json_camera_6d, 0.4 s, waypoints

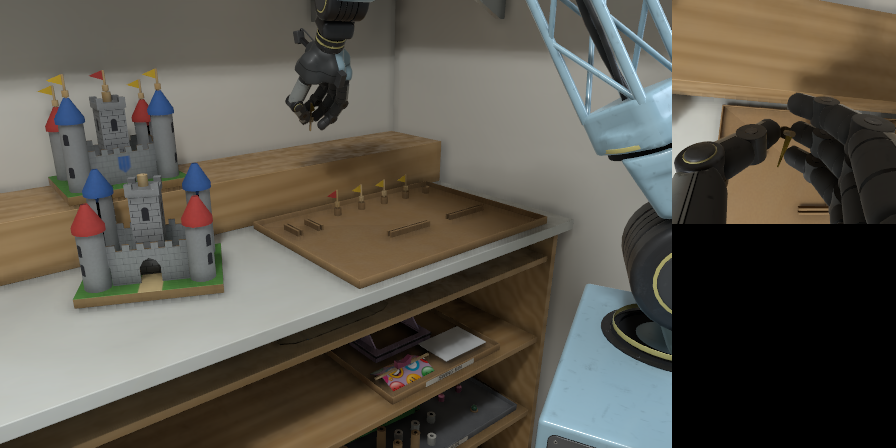R -55 -243 1239, -24 62 75, 79 -32 52, 8, tips 0 -15 175, 30 12 177, 0 16 178, -30 12 177. Camera 455, -2 -94 -34
{"arm": {"position": [-0.055, -0.243, 1.239], "rotation": [-0.564, -0.714, 0.416, 0.791, -0.322, 0.520], "gripper": 0.008, "thumb": [0.000, -0.015, 0.175], "index": [0.030, 0.012, 0.177], "middle": [0.000, 0.016, 0.178], "ring": [-0.030, 0.012, 0.177]}}

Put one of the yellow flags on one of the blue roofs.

{"arm": {"position": [-0.153, -0.239, 1.172], "rotation": [-0.789, -0.600, 0.135, 0.456, -0.423, 0.783], "gripper": 0.000, "thumb": [0.000, -0.011, 0.173], "index": [0.030, 0.012, 0.177], "middle": [0.000, 0.008, 0.176], "ring": [-0.030, 0.012, 0.177]}}
